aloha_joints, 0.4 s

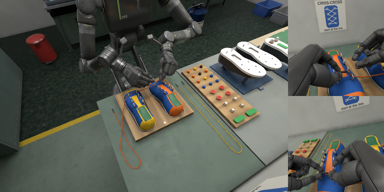R joints 23 22 -12 119 41 -62 53, 514 -92 117, 19 79 -58, 98 -15 12, 4, tips 15 33 125, 16 60 125, 6 44 74, -10 40 66, -21 39 60. L joints 48 28 -63 117 -5 -56 91, 515 -35 97, 41 -59 -70, -88 -6 -47, 0, tips 15 -39 124, 17 -55 125, 7 -43 69, -10 -41 61, -22 -40 55. Torso joints 237. Base. Camera 927 -317 604, -56 24 -80, 45 89 -4
[0.833, 0.488, -1.104, 2.040, -0.081, -0.979, 1.582, 0.00, 0.015, -0.039, 0.124, 0.017, -0.055, 0.125, 0.007, -0.043, 0.069, -0.010, -0.041, 0.061, -0.022, -0.040, 0.055, 0.406, 0.380, -0.211, 2.081, 0.723, -1.089, 0.924, 0.04, 0.015, 0.033, 0.125, 0.016, 0.060, 0.125, 0.006, 0.044, 0.074, -0.010, 0.040, 0.066, -0.021, 0.039, 0.060, 0.237, 0.000, 0.000, 0.000]

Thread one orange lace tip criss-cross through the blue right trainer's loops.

[0.688, 0.525, -1.026, 1.999, -0.343, -0.672, 1.704, 0.00, 0.016, -0.044, 0.123, 0.017, -0.050, 0.124, 0.007, -0.043, 0.069, -0.010, -0.041, 0.061, -0.021, -0.039, 0.055, 0.404, 0.381, -0.210, 2.079, 0.724, -1.087, 0.922, 0.05, 0.015, 0.033, 0.125, 0.015, 0.060, 0.126, 0.006, 0.043, 0.074, -0.010, 0.040, 0.065, -0.021, 0.039, 0.059, 0.237, 0.000, 0.000, 0.000]
